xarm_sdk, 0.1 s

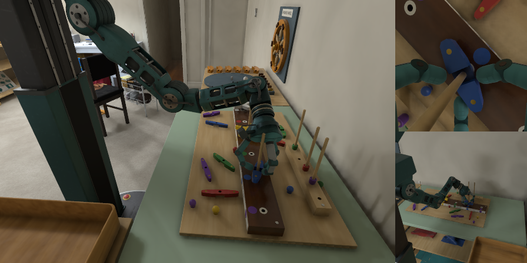R 598 -208 62, 0 -36 -93, -24 90 -35, 40, tips 0 -28 136, 25 14 137, -24 14 136. Base. Camera 476 -694 476, -10 85 -51, 99 11 -1
arm.set_servo_cartesian([598.4, -208.1, 62.4, -159.4, -5.1, -166.9])
arm.set_gripper_position(228)
arm.move_thumb(0.0, -28.2, 136.3)
arm.move_index(24.6, 14.2, 136.6)
arm.move_middle(-24.0, 13.9, 136.3)
base.move(0.0, 0.0, 0.0)

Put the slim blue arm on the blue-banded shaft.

arm.set_servo_cartesian([598.4, -208.2, 69.4, -159.4, -5.1, -166.9])
arm.set_gripper_position(223)
arm.move_thumb(0.0, -25.8, 136.4)
arm.move_index(22.7, 12.7, 136.6)
arm.move_middle(-22.4, 13.3, 136.7)
